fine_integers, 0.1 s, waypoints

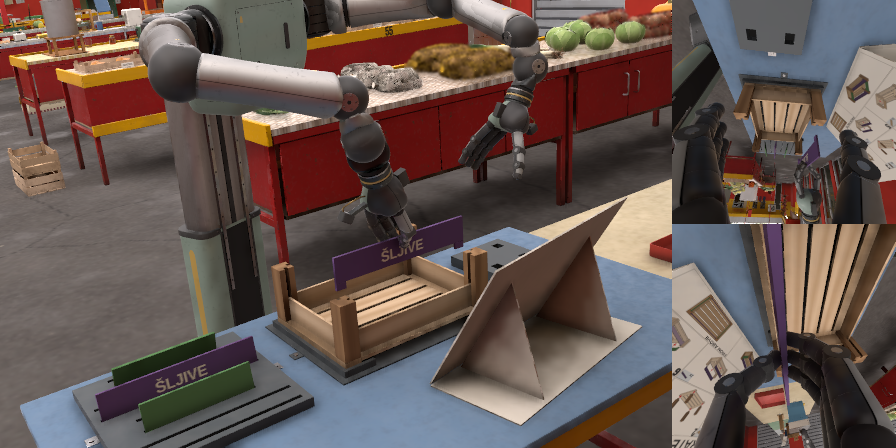R 580 -194 209, 1 39 -92, -93 34 13, 0, tips 0 -10 145, 23 7 146, 0 8 146, -23 8 147. L 602 177 252, -19 -48 -86, 94 -35 -1, 126, tips 0 76 145, 23 -74 147, 0 -74 147, -23 -74 147. Base. Camera 1294 -1302 722, -58 74 -34, 81 58 -10
57950,-19417,20914,-16181,23728,4733,0,0,-980,14472,2303,716,14641,0,779,14647,-2303,848,14678,60153,17653,25165,22720,15889,-6354,12610,0,7557,14509,2303,-7383,14679,0,-7436,14677,-2303,-7419,14683,0,0,0

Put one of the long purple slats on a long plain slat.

58753,-17260,20420,-16209,23686,4733,0,0,1656,12921,2303,-466,14080,0,-604,13965,-2303,-663,14001,60107,17609,25202,22723,15890,-6350,12610,0,7544,14516,2303,-7381,14683,0,-7429,14682,-2303,-7414,14688,-1,11,5
